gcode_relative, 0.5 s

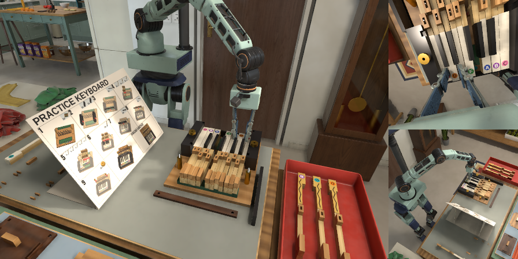R 363 543 76, 0 1 -100, 4 -100 -1, 29. Base. Camera 1136 648 579, -79 -30 -54, -35 94 0

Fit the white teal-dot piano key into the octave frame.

G91 G1 X1.4 Y-3.6 Z75.7 A0.1 B-0.1 C-4.2 S29.3
